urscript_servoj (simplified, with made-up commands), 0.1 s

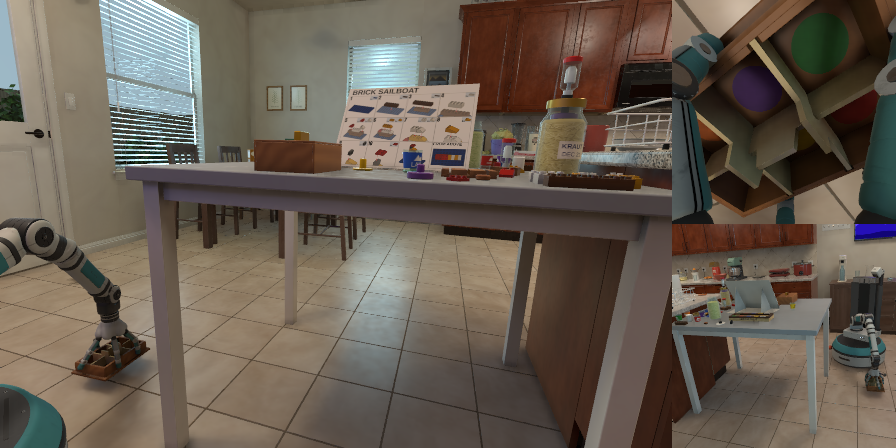R joints -46 63 79 0 38 102, 491 439 89, 0 0 -100, 55 -84 0, 143, tips 0 -81 147, 108 -35 134, 44 65 148, -45 65 148, -108 -35 134. Torso joints 42. Base. Camera 287 -1011 888, 67 71 -21, 73 -68 3
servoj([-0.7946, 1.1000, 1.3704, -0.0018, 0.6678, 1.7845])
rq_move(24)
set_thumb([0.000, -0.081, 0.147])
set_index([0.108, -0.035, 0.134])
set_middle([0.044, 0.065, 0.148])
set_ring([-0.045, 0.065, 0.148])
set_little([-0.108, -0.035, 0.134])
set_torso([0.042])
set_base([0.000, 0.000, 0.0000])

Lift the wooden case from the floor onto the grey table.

servoj([-0.7941, 1.0978, 1.3699, -0.0003, 0.6702, 1.7831])
rq_move(48)
set_thumb([0.000, -0.056, 0.149])
set_index([0.102, -0.033, 0.139])
set_middle([0.040, 0.042, 0.150])
set_ring([-0.040, 0.042, 0.150])
set_little([-0.102, -0.033, 0.138])
